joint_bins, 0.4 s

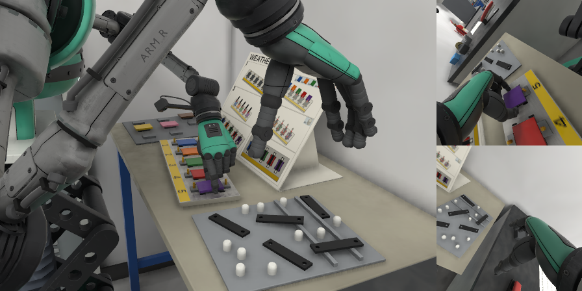R joints -14 42 57 136 67 -100 2, 321 -434 265, 0 0 -100, 100 0 0, 96, tips 15 -12 123, 21 106 124, 4 106 125, -13 107 122, -28 104 102. L joints 78 31 -102 102 87 -39 -34, 372 -53 30, 5 -1 -100, 15 99 0, 28, tips 14 -16 124, 14 -75 126, 7 -45 63, -10 -43 56, -22 -42 51. Torso joints 261. Base. Camera 65 -768 413, 39 85 -35, 91 -41 0

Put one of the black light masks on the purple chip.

128 128 128 128 128 128 128 255 128 128 128 128 128 128 128 128 128 128 128 128 128 128 128 128 128 128 128 128 128 128 94 129 131 128 129 123 128 128 129 134 128 130 131 128 130 133 128 128 128 128
